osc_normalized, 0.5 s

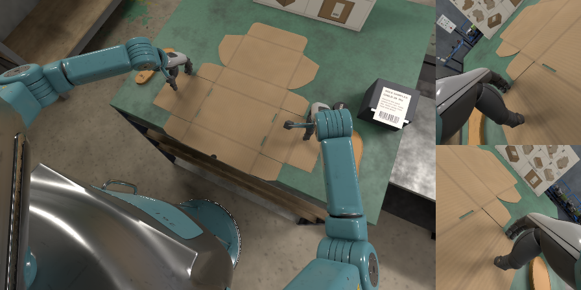R 539 -237 18, -11 0 -99, 99 7 -11, 56, tips 15 12 124, 21 83 125, 4 83 125. L 536 223 19, -11 0 -99, -99 7 11, 67, tips 15 -6 124, 21 -87 125, 4 -89 126. Base. Camera 180 -165 707, 26 22 -94, 45 -89 -8

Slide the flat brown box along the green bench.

[-0.417, 0.004, 0.000, 0.000, 0.000, 0.000, -0.14, 0.000, 0.000, 0.000, 0.000, -0.007, 0.002, 0.000, -0.009, 0.000, -0.418, 0.003, -0.001, 0.000, 0.000, 0.000, -0.37, 0.000, 0.000, 0.000, 0.000, 0.000, 0.000, 0.000, 0.000, 0.000, 0.000, 0.000, 0.000]
